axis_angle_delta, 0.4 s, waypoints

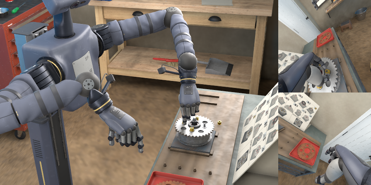R 460 -323 1102, 0 0 -100, 100 0 0, 56, tips 15 -1 125, 15 95 126, 6 44 74, -10 40 65, -22 39 59. L 508 76 973, 0 0 -100, -38 92 0, 10, tips 15 -29 124, 15 -65 126, 7 -44 68, -10 -42 60, -22 -41 54. Base. Camera 939 -1207 1826, -38 79 -48, 91 42 -4

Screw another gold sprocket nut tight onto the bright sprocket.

right position: 0.0 0.0 0.0; gripper: 5.6; index: 0.0 0.0 0.0; middle: 0.0 0.0 -0.1; ring: 0.0 0.0 0.0; little: 0.1 0.0 0.0
left position: -0.1 -0.1 0.0; rotation: 0.00 0.00 1.00 30.0; gripper: 0.9; thumb: 0.0 0.0 0.0; index: 0.0 0.1 0.0; middle: 0.0 0.2 0.4; ring: 0.0 0.2 0.4; little: 0.1 0.2 0.5
base: 0.0 0.0 0.0
